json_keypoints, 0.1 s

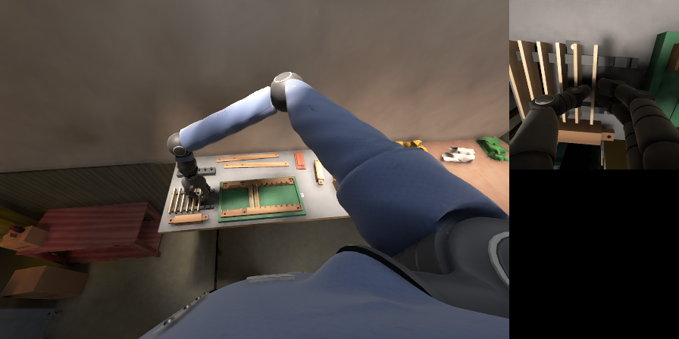R 657 141 45, 1 5 -100, -18 -98 -5, 10, tips 0 -17 176, 15 16 178, -15 16 178. Base. Head -15 50. Camera 133 -23 837, 61 -16 -77, -26 -97 0
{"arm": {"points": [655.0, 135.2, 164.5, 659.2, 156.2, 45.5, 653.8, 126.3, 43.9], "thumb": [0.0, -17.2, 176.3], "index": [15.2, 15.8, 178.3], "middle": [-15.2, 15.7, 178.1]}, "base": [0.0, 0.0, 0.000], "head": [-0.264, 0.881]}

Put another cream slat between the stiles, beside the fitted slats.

{"arm": {"points": [655.0, 135.2, 164.4, 658.5, 152.2, 45.1, 654.6, 130.6, 44.0], "thumb": [0.0, -13.9, 176.3], "index": [15.2, 11.7, 178.2], "middle": [-15.2, 10.7, 178.1]}}
